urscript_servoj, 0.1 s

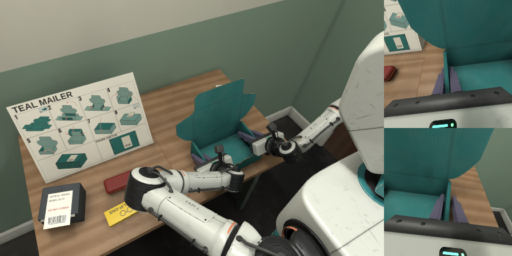R joints 78 28 -121 116 6 -80 115, 522 -98 36, 83 3 -56, 3 -100 -1, 24. L joints 80 31 -123 118 9 -81 119, 511 134 28, 80 4 -60, 5 -100 1, 11. Torso joints 364. Base. Camera 44 429 890, 54 -31 -78, -45 -89 4
servoj([1.3678, 0.4821, -2.1040, 2.0171, 0.0968, -1.3913, 2.0139]) # right
rq_move(206) # right
servoj([1.4009, 0.5390, -2.1469, 2.0610, 0.1503, -1.4055, 2.0707]) # left
rq_move(233) # left
set_torso([0.364])
set_base([0.000, 0.000, 0.0000])

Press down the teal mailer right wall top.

servoj([1.3678, 0.4813, -2.1039, 2.0128, 0.0969, -1.3889, 2.0135]) # right
servoj([1.3740, 0.5270, -2.1640, 2.0489, 0.0724, -1.4557, 2.0963]) # left
rq_move(253) # left
set_base([0.000, 0.000, 0.0005])
